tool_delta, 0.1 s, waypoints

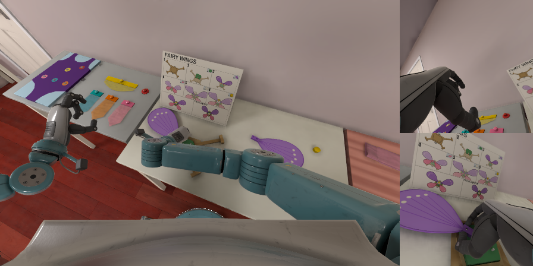R -94 562 296, -20 94 29, 77 -3 63, 10, tips 18 29 107, 18 62 109, 6 45 62. L -345 378 299, 19 57 80, 18 78 -60, 34, tips 16 -13 112, 16 -79 110, 6 -44 74. Base. Head 0 60. Camera 575, 0 87 50, 100 0 0

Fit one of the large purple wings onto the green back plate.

R500500500500500500511t499493500i499508499m500499508 L500500500499501499492t500492495i500504498m500500499 B501500500 E500500
